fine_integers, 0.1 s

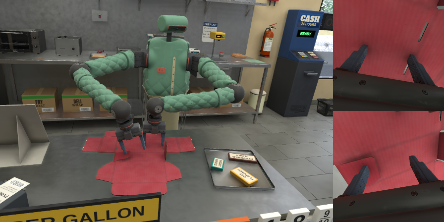R 934 -131 838, -3 29 -96, -11 95 29, 82. L 830 -46 815, 0 0 -100, -11 99 0, 82. Base. Camera 1923 0 1445, -93 1 -38, -2 100 6
93429,-13085,83791,1730,-30866,-4569,8199,83047,-4561,81478,-1793,31323,17,8186,0,0,0

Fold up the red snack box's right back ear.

92214,-14362,85999,1740,-31067,-3229,8200,83053,-4527,79787,-1770,31331,23,8200,5,-1,1
